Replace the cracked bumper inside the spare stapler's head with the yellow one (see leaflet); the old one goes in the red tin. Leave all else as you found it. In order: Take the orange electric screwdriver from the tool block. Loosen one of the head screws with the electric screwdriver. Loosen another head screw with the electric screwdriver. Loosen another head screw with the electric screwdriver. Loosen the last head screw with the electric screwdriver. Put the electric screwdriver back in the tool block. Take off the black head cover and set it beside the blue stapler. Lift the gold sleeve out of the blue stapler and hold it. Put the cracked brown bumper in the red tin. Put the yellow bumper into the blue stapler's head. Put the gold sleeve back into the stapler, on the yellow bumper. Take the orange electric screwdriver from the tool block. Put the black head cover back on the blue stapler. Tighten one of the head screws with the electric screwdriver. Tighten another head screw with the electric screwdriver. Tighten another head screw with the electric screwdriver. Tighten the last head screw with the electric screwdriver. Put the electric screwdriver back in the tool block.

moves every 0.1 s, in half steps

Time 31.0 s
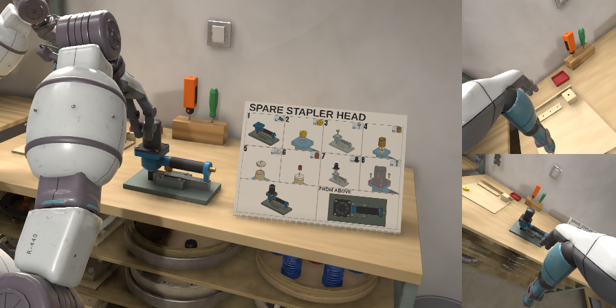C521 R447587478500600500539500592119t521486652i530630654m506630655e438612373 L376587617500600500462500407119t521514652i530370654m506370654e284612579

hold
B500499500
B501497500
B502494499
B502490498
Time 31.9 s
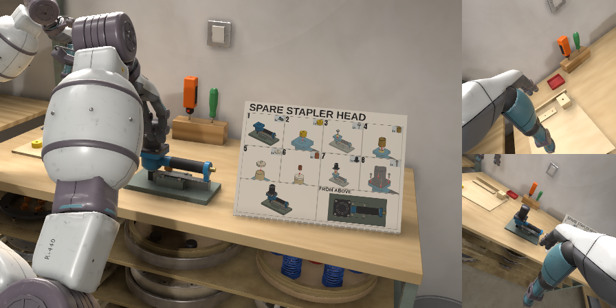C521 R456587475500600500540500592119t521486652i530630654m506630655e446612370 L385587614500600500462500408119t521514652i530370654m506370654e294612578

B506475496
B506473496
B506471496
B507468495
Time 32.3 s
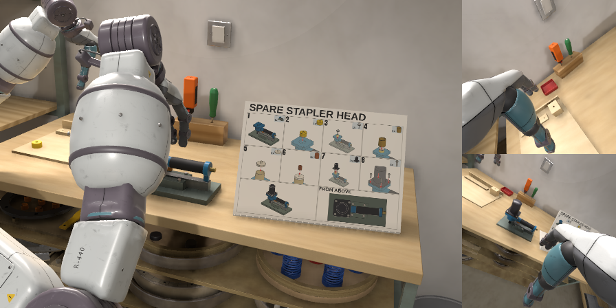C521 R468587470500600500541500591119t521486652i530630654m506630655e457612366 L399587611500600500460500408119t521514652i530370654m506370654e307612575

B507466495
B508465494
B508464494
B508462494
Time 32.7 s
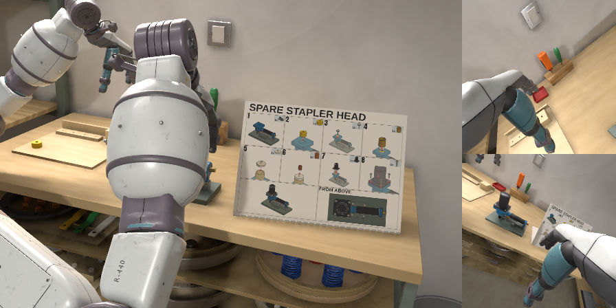C521 R484587464500600500542500591119t521486652i530630654m506630655e471612360 L418587606500600500459500409119t521514652i530370654m506370654e325612572

B508461495
B509461494
B509461494
B508460494
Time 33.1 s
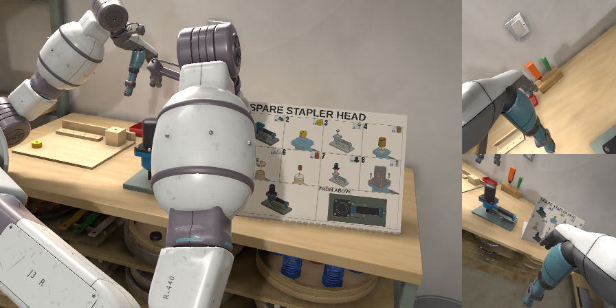C521 R502587457500600500544500590119t521486652i530630654m506630655e487612353 L438587601500600500457500410119t521514652i530370654m506370654e344612568

B508460494
B508461494
B509462494
B508463494
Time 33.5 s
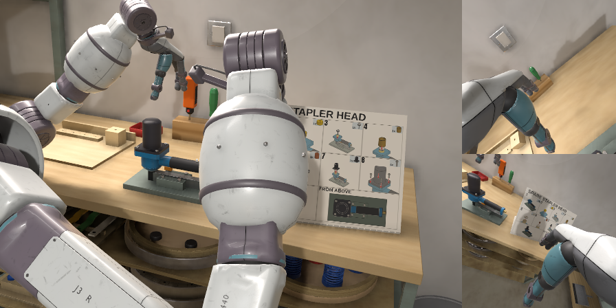C521 R519587450500600500546500589119t521486652i530630654m506630655e503612346 L458587594500600500456500410119t521514652i530370654m506370654e364612564

B508465494
B507466495
B507468495
B507470496
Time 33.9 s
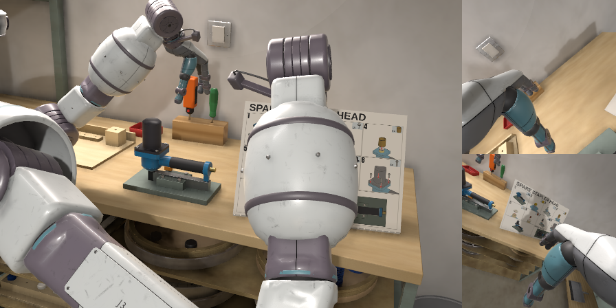C521 R535587443500600500547500588119t521486652i530630654m506630655e516612340 L476587589500600500454500411119t521514652i530370654m506370654e381612560

B506472496
B505474496
B505477496
B505480497
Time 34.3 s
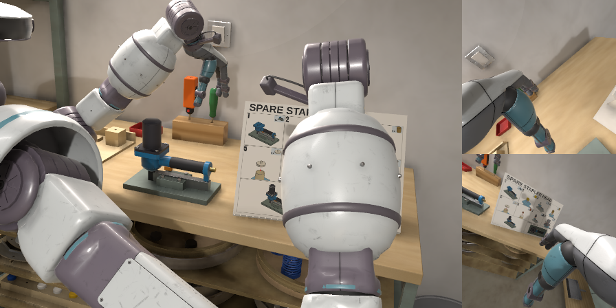C521 R546587438500600500548500588119t521486652i530630654m506630655e526612335 L489587584500600500453500412119t521514652i530370654m506370654e394612556

B504483498
B503486498
B502489498
B502492498
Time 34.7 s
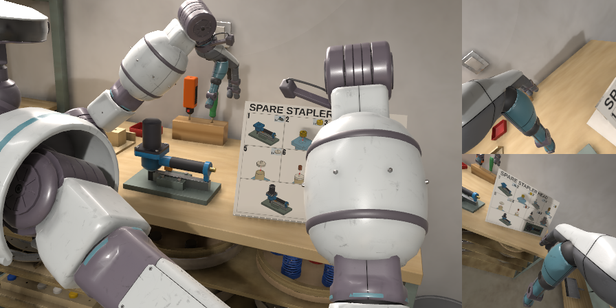C521 R553587436500600500549500587119t521486652i530630654m506630655e532612332 L496587582500600500453500412119t521514652i530370654m506370654e401612554

hold
hold
hold
hold
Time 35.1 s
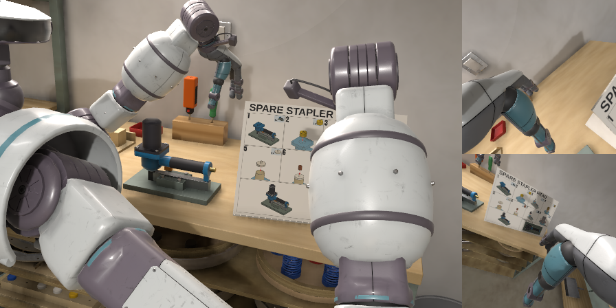C521 R553587435500600500549500587119t521486652i530630654m506630655e533612332 L497587581500600500452500412119t521514652i530370654m506370654e402612554

hold
hold
hold
hold
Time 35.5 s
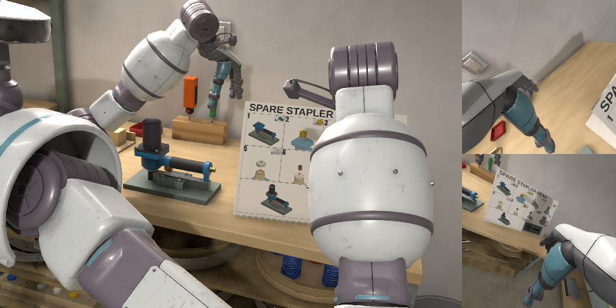C521 R554587435500600500549500587119t521486652i530630654m506630655e533612332 L498587581500600500452500412119t521514652i530370654m506370654e402612554

hold
E514507
E541522
E575541
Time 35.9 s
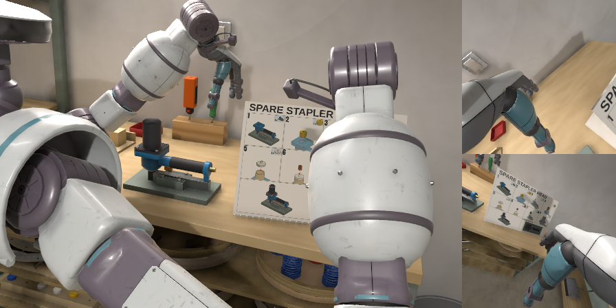C521 R554587435500600500549500587119t521486652i530630654m506630655e533612332 L498587581500600500452500412119t521514652i530370654m506370654e402612554

E603557
E617564
E614562
E592550
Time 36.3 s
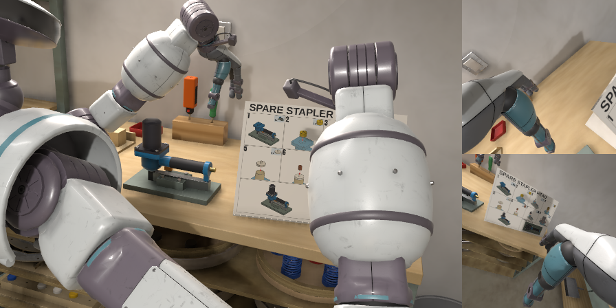C521 R554587435500600500549500587119t521486652i530630654m506630655e533612332 L498587581500600500452500412119t521514652i530370654m506370654e402612554

E558532
hold
hold
hold
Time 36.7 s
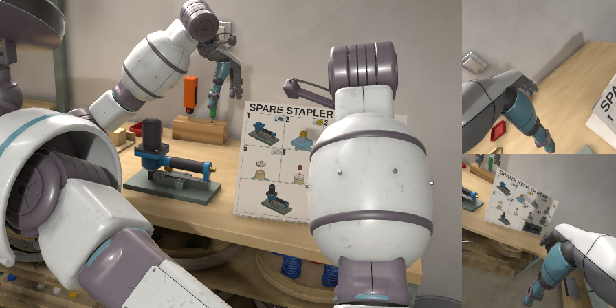C521 R553587435500600500549500587119t521486652i530630654m506630655e533612332 L498587581500600500452500412119t521514652i530370654m506370654e402612554

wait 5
Li502500500m501500500
Li503500500m502500500
Li503500500m503500500
hold
hold
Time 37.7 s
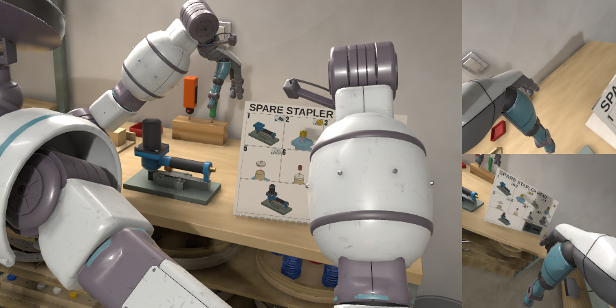C521 R553587435500600500549500587119t521486652i530630654m506630655e533612332 L498587581500600500452500412119t521514652i533371654m509370654e402612554

hold
hold
hold
hold
Ri502500500m501500500
Ri503500500m502500500
Ri503500500m503500500
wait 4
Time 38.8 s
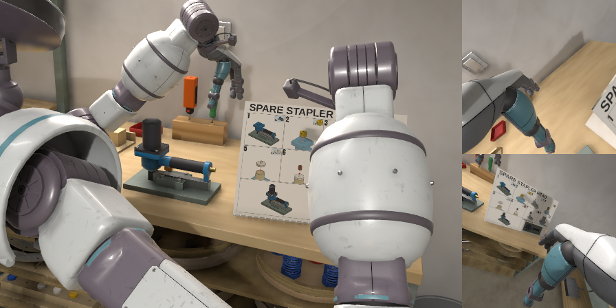C521 R553587435500600500549500587119t521486652i533629654m509630655e533612332 L498587581500600500452500412119t521514652i533371654m509370654e402612554

R494500522507494497500t500501500i500496501m500498500 L494498513500498500500t500499500i500504501m500502500e484486513
R488500545517488493500t500505501i500492501m500495500 L489494529500496500500t500495501i500508501m500505500e468470524
R481500563523482492500t500508501i500490501m500492500 L482490544500494500500t500492501i500510501m500508500e455456533
R477500574527480491500t500510501i501490500m500490500 L477488551500492500500t500490501i501510500m500510500e446448537
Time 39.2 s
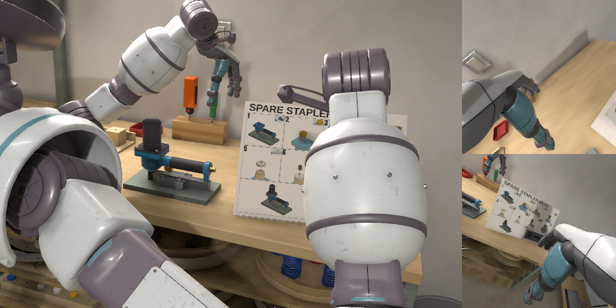C521 R551587444504599510541489590112t522491653i533621655m509625654e533613332 L496586587500600500455500411112t522509653i533379655m509375654e397607558

R478502577530478488500t500510501i501490500m500489500 L474488558500492498500t500490501i501510500m500511500e442444538
R479502579530478488500t500510500i500490500m500489500 L474486564500490498500t500490500i500510500m500511500e445442533
R479502579531478490500t500511500i500491500m500489500 L470488569500490498500t500489500i500511500m500511500e459458522
R479502579531478490500t500510500i500496500m500495500 L471488571500490498500t500489500i500511500m500511500e474472513
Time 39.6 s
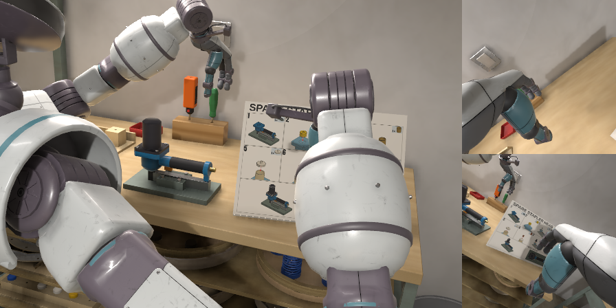C521 R547587462508595531525468591085t522504653i534609655m509612654e533616334 L490583600500600500461500408085t522496653i534392655m509389654e386595565

R481504579532478488500t500504500i500497500m500495500 L473492570500490498500t500490500i500509500m500511500
R481504581532478488500t500499500i500501500m500499500 L471494571500490500500t500491500i500503500m500505500
R481504581533478490500t500508500i500495500m500495500 L471496571500490500500t500497500i500502500m500505500
R481504581531478490500t499500500i500499500m500499500 L471494571502490500500t500497500
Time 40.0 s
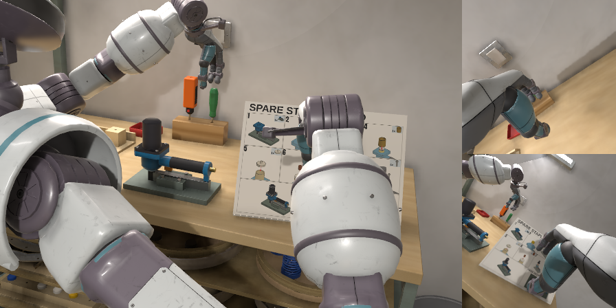C521 R542587480509585553507447584077t522509654i534606655m509607655e533619336 L484582615500600499468499405066t522485653i534400655m509398654e383592567

R481504579530478488500t500503500i500499500m500498500 L471496571502490500500i500502500
R481504581532478488500t500498500 L471498571502490500500t500487499i499508499m500506499
R481504581532478488500 L471500571502490500500t500499500i500501500m500501500
R481504581531476490500 L471498571502490500500i500498500
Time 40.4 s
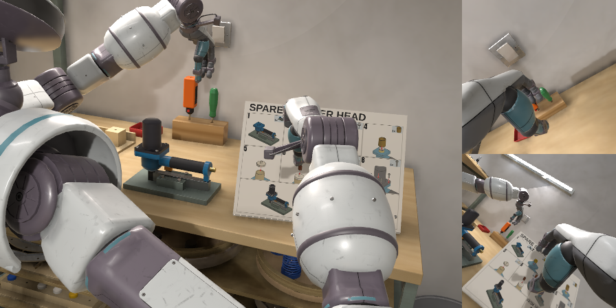C521 R538587498506570571488430571074t521511654i534605655m509606655e537617340 L477581631500600500475500403054t522478653i533405654m509403654e381588567

R481504581531476490500 L472496568502490500500
R483504579529480490500e534468540 L474496564502490500500
R483502558519488492500e529464533 L480498547500492500500
R484500536507494497500e520464521 L489498529m500499500
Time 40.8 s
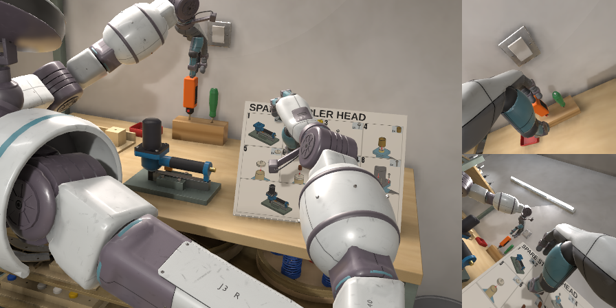C521 R534587514500556583474420555074t521510654i534605655m509606655e543609347 L472581644500600499482499402062t522483653i534401655m509401654e381584568

R482498522502496498500e517460513 L493498516502498500500
R481500520500496498500 L492498514502496500500
R482500522498496498500 L493500516
R482498522 L493500518502498500500
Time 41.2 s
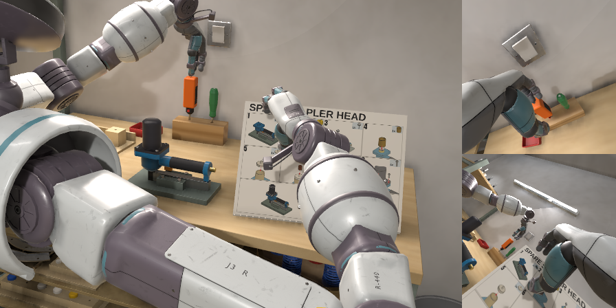C521 R530587519498557582472421554074t521510654i534605655m509606655e547600350 L470580647500600499484499401062t522483653i534401655m509401654e381583567

R482498522500498500500e514464518 L493500518502498500500
R481498520500496498500e512478520 L493498516500498500500
R485498515496498499500e511474514 L496498511500498500500
R485500509494500499500e508464509 L498500509
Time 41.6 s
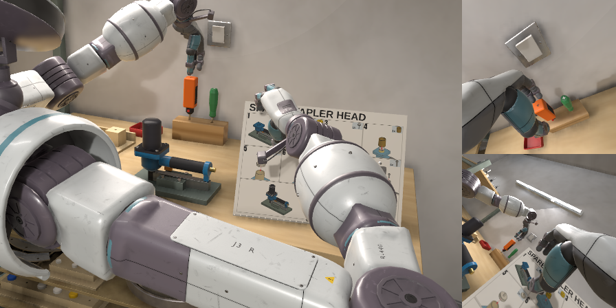C521 R526587523497558581470422555074t521510654i534605655m509606655e550592354 L469580651500600500485500401062t522483653i534401655m509401654e382581567

R487500505494502501500e505468505 L497502507
R486496503494502501500e503488507 L495498507500498500500
R487498505494500501500e504508511 L496500509
R487498507494500501500e505514515 L498500509
